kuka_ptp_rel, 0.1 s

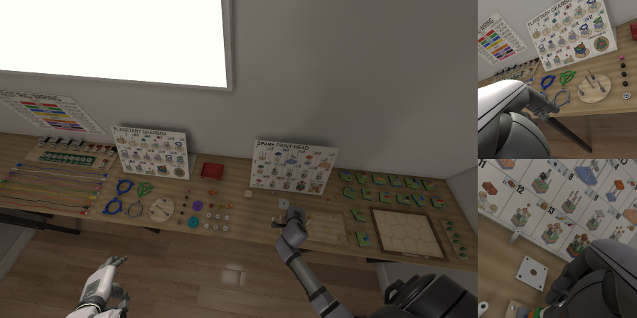R joints -26 -1 99 -40 -54 68, 288 -348 86, -1 -6 -100, 64 -77 4, 3, tips 15 38 125, 21 56 126, 5 57 126, -12 43 56, -28 40 51. L joints -19 19 133 11 -76 14, 369 320 271, 0 0 -100, -100 0 0, 96, tips 15 12 123, 26 -105 124, 5 -106 125, -16 -106 122, -40 -102 103. Torso joints 762. Base. Head -28 58. Camera 221 -32 961, 47 -25 -85, -47 -88 0

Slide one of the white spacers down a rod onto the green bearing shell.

R: PTP_REL {A1 -0.01, A2 -0.19, A3 0.53, A4 0.07, A5 -0.38, A6 -0.44}
R: GRIP(4.5)
